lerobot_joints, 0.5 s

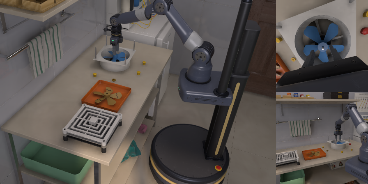R joints 21 56 58 0 67 -9, 603 -205 100, -1 1 -100, -20 -98 0, 51. Torso joints 502. Base. Camera 402 1614 1087, 1 -81 -58, -100 -6 7
{"j1.pos": 20.8, "j2.pos": 55.9, "j3.pos": 57.7, "j4.pos": 0.2, "j5.pos": 66.8, "j6.pos": -9.3, "grip.pos": 46, "t1.pos": 501.5, "forward.pos": 0.0, "left.pos": 0.0, "turn_left.pos": 0.0}

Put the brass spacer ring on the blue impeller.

{"j1.pos": 10.9, "j2.pos": 48.0, "j3.pos": 66.1, "j4.pos": 0.3, "j5.pos": 66.3, "j6.pos": 0.5, "grip.pos": 37, "t1.pos": 501.5, "forward.pos": 0.0, "left.pos": 0.0, "turn_left.pos": 0.0}
